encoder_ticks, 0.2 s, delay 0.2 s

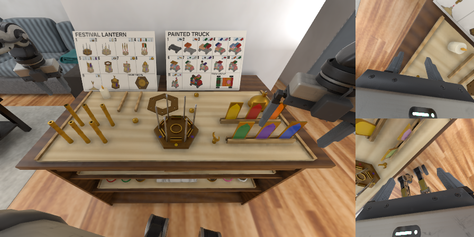R joints 112 56 -96 121 -73 94 -97, 359 -203 193, 0 0 -100, -30 -95 -1, 110. L joints 108 70 -113 58 -85 79 -159, 467 600 122, 13 9 -99, 56 -83 0, 56. Torso joints 354. Base. Head 12 46. Camera 119 17 428, 68 14 -72, 21 -98 0
3328,2681,951,3426,1218,3113,943,110,3272,2848,765,2711,1081,2952,237,56,354,0,0,2048,2185,2570

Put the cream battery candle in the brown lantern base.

3328,2679,951,3425,1218,3114,944,110,3246,2825,770,2644,1097,2930,197,56,354,0,0,2048,2186,2570
